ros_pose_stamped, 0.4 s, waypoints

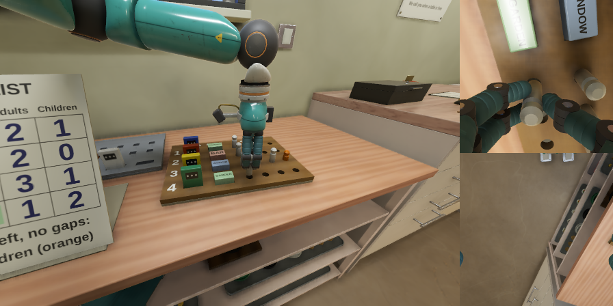R 318 -192 1294, 0 0 -100, 0 100 0, 126, tips 0 -75 146, 12 74 147, -12 74 147. L 429 260 849, 1 -1 -100, 72 69 0, 7, tips 0 12 145, 12 -12 146, -12 -12 147. Base. Head 46 30. Camera 171 65 1060, 60 62 -51, 72 -70 0
right_pose: {position: {x: 0.3180, y: -0.1917, z: 1.2941}, orientation: {x: 0.000, y: 1.000, z: -0.001, w: 0.001}}
right_gripper: {position: 0.1261}
right_thumb: {thumb_x: 0.0000, thumb_y: -0.0749, thumb_z: 0.1456}
right_index: {index_x: 0.0115, index_y: 0.0736, index_z: 0.1467}
right_middle: {middle_x: -0.0115, middle_y: 0.0736, middle_z: 0.1467}
left_pose: {position: {x: 0.4288, y: 0.2598, z: 0.8493}, orientation: {x: 0.394, y: 0.919, z: -0.005, w: 0.005}}
left_gripper: {position: 0.0073}
left_thumb: {thumb_x: 0.0000, thumb_y: 0.0121, thumb_z: 0.1452}
left_index: {index_x: 0.0115, index_y: -0.0125, index_z: 0.1460}
left_middle: {middle_x: -0.0115, middle_y: -0.0121, middle_z: 0.1470}
base: {forward: 0.0000, left: 0.0000, turn_left: 0.000}
head: {pan: 0.800, tilt: 0.532}

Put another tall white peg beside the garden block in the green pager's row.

right_pose: {position: {x: 0.3182, y: -0.1919, z: 1.2939}, orientation: {x: 0.000, y: 1.000, z: 0.000, w: 0.000}}
left_pose: {position: {x: 0.4298, y: 0.2586, z: 0.8449}, orientation: {x: 0.394, y: 0.919, z: -0.005, w: 0.005}}
left_gripper: {position: 0.0000}
left_thumb: {thumb_x: 0.0000, thumb_y: 0.0045, thumb_z: 0.1425}
left_index: {index_x: 0.0115, index_y: -0.0076, index_z: 0.1442}
left_middle: {middle_x: -0.0115, middle_y: -0.0049, middle_z: 0.1444}
base: {forward: -0.0001, left: 0.0000, turn_left: 0.000}
